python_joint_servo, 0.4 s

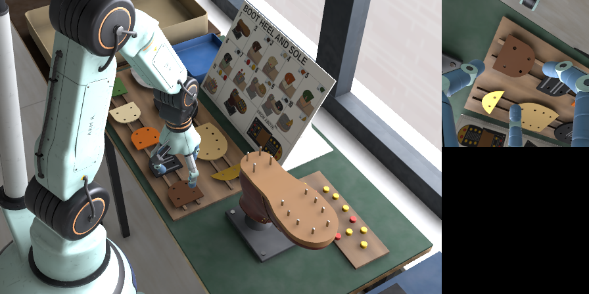R joints -22 4 139 -8 28 -60, 264 113 910, 1 0 -100, 2 100 0, 81, tips 0 -52 147, 41 24 147, -41 24 147. Torso joints 249. Base. Camera -129 -738 1947, 35 60 -72, 86 -50 1
arm.servo_j([-0.386, 0.075, 2.434, -0.139, 0.481, -1.047])
arm.gripper.move(0.081)
arm.move_thumb(0.000, -0.052, 0.147)
arm.move_index(0.041, 0.024, 0.147)
arm.move_middle(-0.041, 0.024, 0.147)
torso.move(0.249)
base.move(0.000, 0.000, 0.000)

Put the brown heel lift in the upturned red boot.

arm.servo_j([-0.389, 0.178, 2.459, -0.186, 0.354, -1.019])
arm.gripper.move(0.090)
arm.move_thumb(0.000, -0.053, 0.147)
arm.move_index(0.046, 0.027, 0.147)
arm.move_middle(-0.046, 0.027, 0.147)
